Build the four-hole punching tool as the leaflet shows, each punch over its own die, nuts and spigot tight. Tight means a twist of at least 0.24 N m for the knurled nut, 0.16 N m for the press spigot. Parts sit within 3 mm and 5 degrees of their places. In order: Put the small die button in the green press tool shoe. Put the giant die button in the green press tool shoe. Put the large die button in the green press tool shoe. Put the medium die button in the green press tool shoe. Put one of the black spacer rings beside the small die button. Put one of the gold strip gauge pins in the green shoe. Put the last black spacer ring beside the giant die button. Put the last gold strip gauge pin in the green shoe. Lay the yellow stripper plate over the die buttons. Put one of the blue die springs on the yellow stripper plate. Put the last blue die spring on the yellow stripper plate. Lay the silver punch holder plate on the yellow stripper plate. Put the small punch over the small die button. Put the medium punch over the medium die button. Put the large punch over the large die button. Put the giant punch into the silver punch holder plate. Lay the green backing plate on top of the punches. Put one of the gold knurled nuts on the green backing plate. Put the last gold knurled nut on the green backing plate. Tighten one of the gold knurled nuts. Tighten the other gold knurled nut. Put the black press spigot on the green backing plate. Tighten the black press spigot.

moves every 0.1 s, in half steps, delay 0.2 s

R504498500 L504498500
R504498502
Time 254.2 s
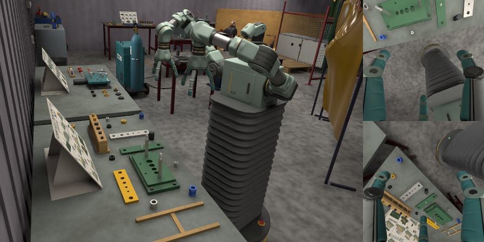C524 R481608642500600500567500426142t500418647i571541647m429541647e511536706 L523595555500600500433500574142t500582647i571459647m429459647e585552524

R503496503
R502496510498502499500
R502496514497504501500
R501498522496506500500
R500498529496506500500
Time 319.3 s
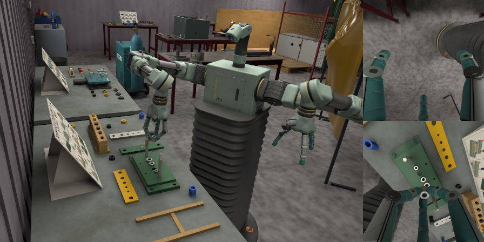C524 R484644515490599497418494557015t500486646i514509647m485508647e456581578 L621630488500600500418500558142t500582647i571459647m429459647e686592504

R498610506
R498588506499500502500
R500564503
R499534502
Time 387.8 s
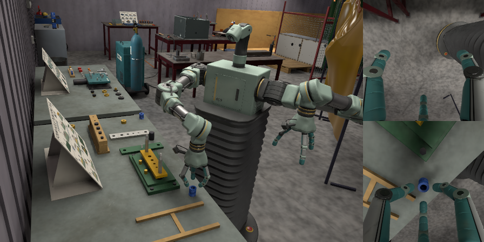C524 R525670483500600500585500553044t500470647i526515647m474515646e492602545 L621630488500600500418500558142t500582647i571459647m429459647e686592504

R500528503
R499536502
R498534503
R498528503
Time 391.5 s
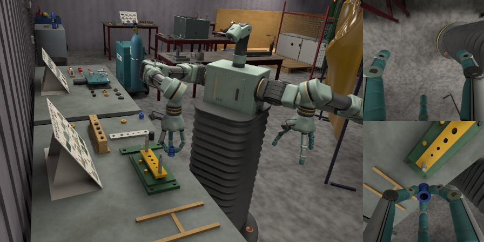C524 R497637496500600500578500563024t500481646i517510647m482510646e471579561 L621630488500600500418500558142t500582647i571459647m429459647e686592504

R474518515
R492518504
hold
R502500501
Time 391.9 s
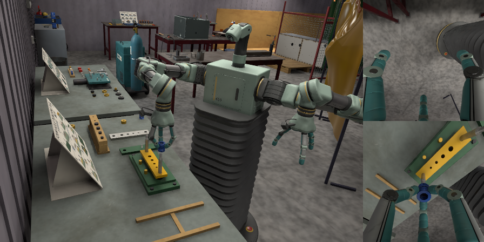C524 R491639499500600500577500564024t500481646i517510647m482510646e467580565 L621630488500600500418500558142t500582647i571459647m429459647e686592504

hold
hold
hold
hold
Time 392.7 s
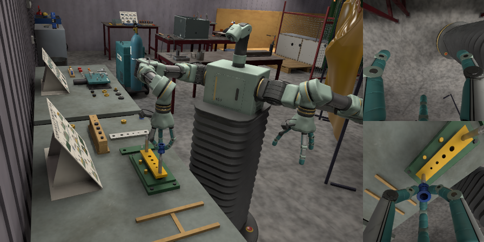C524 R490640498500600500577500564024t500481646i517510647m482510646e467581565 L621630488500600500418500558142t500582647i571459647m429459647e686592504

R496554505
R496556505
R499556504
R500556503
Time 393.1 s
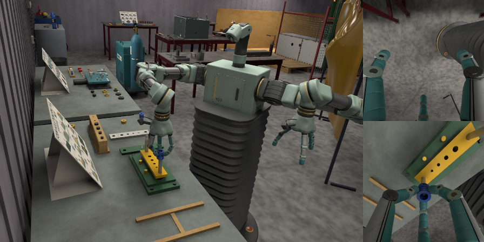C524 R490650498500600501577499564024t500481646i517510647m482510646e466587564 L621630488500600500418500558142t500582647i571459647m429459647e686592504

R500554503t500508496i489492494m511495495
R500550503t500509496i488491493m513494494
R498540503t500507497i490493495m510496496
R498530503
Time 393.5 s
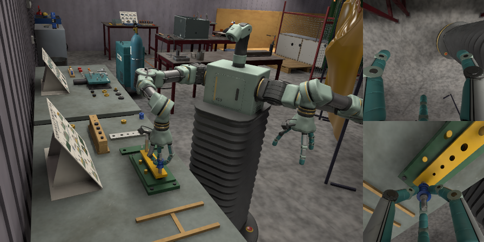C524 R490660498500600501577499564024t500481646i517510647m482510646e466593564 L621630488500600500418500558142t500582647i571459647m429459647e686592504

hold
Rt500508497i489493494m511494495
Rt500509496i487492493m512493494
Rt500507497i490494495m510495495
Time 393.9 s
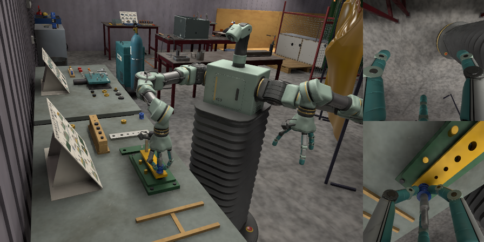C524 R490664498500600501577499564024t500481646i517510647m482511646e466596564 L621630488500600500418500558142t500582647i571459647m429459647e686592504

Rt500508497i489493494m511494495
Rt500506498i491494496m509496496
R500498503500498500500t500502499i497498499m503498499
R500498503500496500500t500499500i501500500m499500500
R502498501500494500500t500498500i502501500m498501500
R500494500500494500500t500497500i503501500m497502500
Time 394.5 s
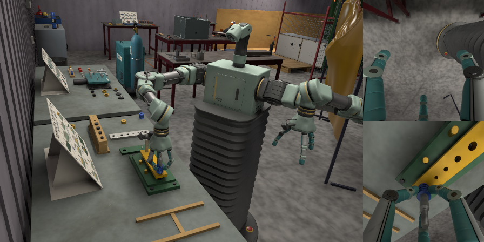C524 R490664498500600501576499565025t500480646i517510647m481511646e466596564 L621630488500600500418500558142t500582647i571459647m429459647e686592504

R499480502t500496500i503502500m497502500
R499462504t500492500i508504500m494504500
R499432504t500493500m495503500
R502406504t500495500
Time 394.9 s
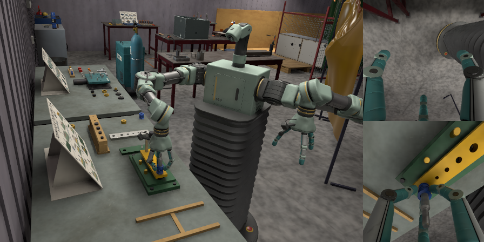C524 R490662498500600502574499567033t500476647i520512647m478513647e466594563 L621630488500600500418500558142t500582647i571459647m429459647e686592504

R500384507
R497380520t500499500
R486404555
R478438592i500500499
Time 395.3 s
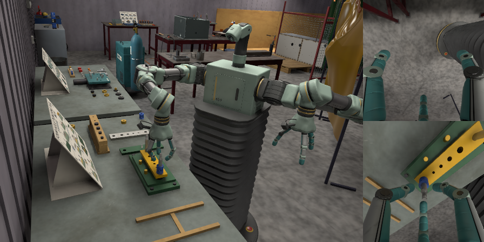C524 R490649498500600501574499567044t500470647i527515647m474515647e466586564 L621630488500600500418500558142t500582647i571459647m429459647e686592504

R472478617500500500500
R470504626
R468518626
R466522625
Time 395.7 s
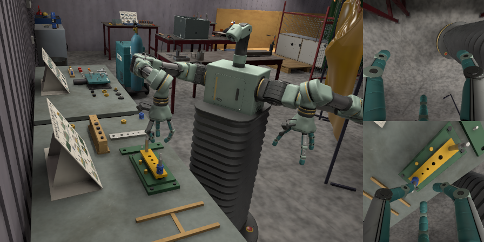C524 R486636514499600501574500567045t500470647i527515646m474515647e456577580 L621630488500600500418500558142t500582647i571459647m429459647e686592504

R468522626
R471522628
R471520631
R470520633
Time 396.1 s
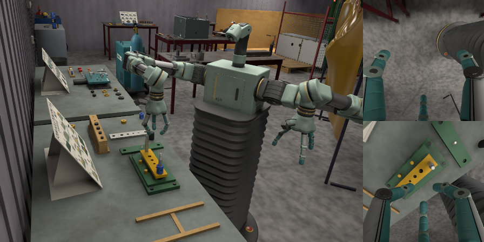C524 R480640536499600501574500567045t500470647i527515646m474515647e445581600 L621630488500600500418500558142t500582647i571459647m429459647e686592504

R471518631
R471518631
R471518631
R470518630
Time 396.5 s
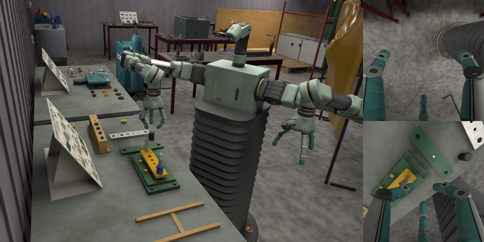C524 R475644559499600501574500567045t500470647i527515646m474515647e440584623 L621630488500600500418500558142t500582647i571459647m429459647e686592504

R466518627500500500500
R465516626
R465518626
R468520626
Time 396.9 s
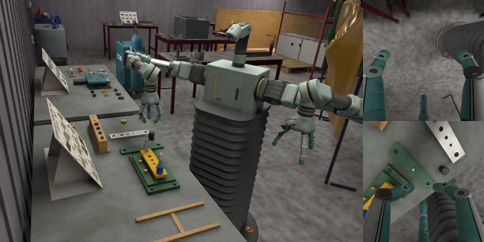C524 R469648582500600500574500567045t500470647i527515646m474515647e442589649 L621630488500600500418500558142t500582647i571459647m429459647e686592504

R471522628
R474520631
R472520630
R472520627
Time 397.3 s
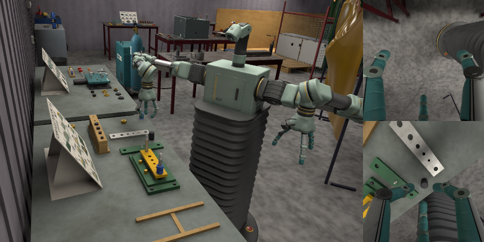C524 R464652604500600500574500567045t500470647i527515646m474515647e453598677 L621630488500600500418500558142t500582647i571459647m429459647e686592504

R470522623e601538609
R470522623e607530601
R470520625e609522588
R470520630
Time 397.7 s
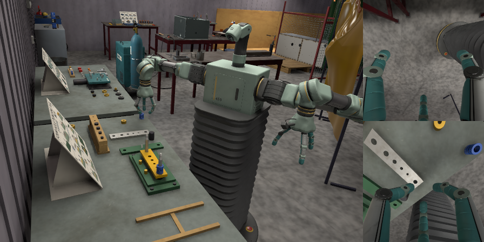C524 R458656627500600500574500567045t500470647i527515646m474515647e471605698 L621630488500600500418500558142t500582647i571459647m429459647e686592503

R472520634
R476526632500500500500
R478538619e587502541
R480550600e567510528
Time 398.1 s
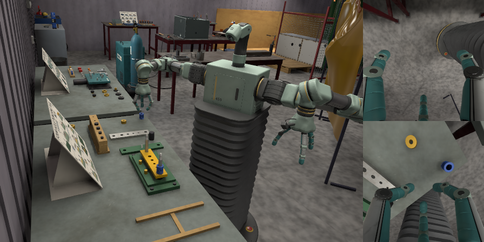C524 R453660650500600500574500567045t500470647i527515646m474515647e491606711 L621630488500600500418500558142t500582647i571459647m429459647e686592503

R486550562e538516513
R491542528e515516504
R498524506
R500512500
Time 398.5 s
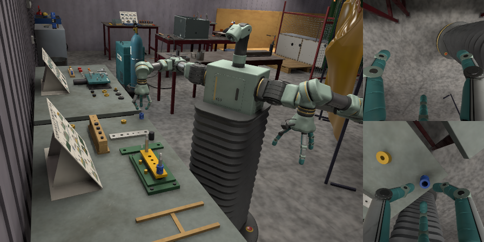C524 R450668665500600500574500567045t500470647i527515646m474515647e500608714 L621630488500600500418500558142t500582647i571459647m429459647e686592503

hold
hold
hold
hold
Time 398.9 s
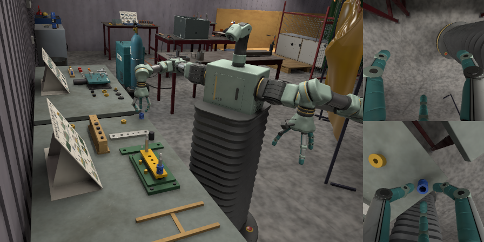C524 R449671666500600500574500567045t500470647i527515646m474515647e500609714 L621630488500600500418500558142t500582647i571459647m429459647e686592503

hold
R503496500
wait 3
R503506500
R504516498
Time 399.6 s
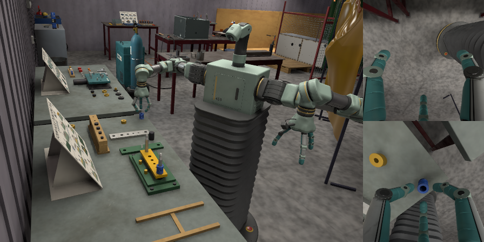C524 R449671665500600500574500567045t500470647i527515646m474515647e500609714 L621630488500600500418500558142t500582647i571459647m429459647e686592503

R505528496
R504536495
R504534498
R502526501
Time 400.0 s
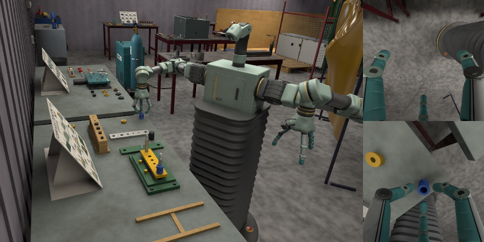C524 R450675664500600500574500567045t500470647i527515646m474515647e500610714 L621630488500600500418500558142t500582647i571459647m429459647e686592503

R502514501e503514500
R502506501
hold
hold
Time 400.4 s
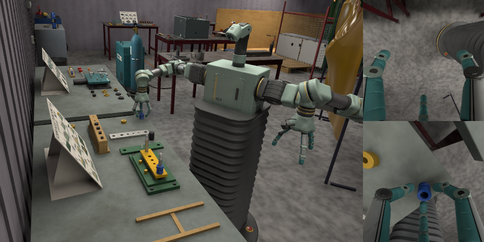C524 R450679664500600500574500567045t500470647i527515646m474515647e500613713 L621630488500600500418500558142t500582647i571459647m429459647e686592503

hold
Rt500505500i496498500m504498500
hold
Rt500505500m504498500
Rt500505500i496498500m504497500
Rt500505500m504497500
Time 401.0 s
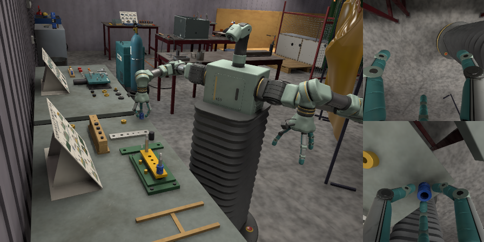C524 R450679664500600500574500567039t500473647i524514646m476514647e500613713 L621630488500600500418500558142t500582647i571459647m429459647e686592503

Rt500505500i496498500m504497500
Rt500505500i496498500m505498500
Rt500505500m505498500
Rt500501500i501500500m505498500
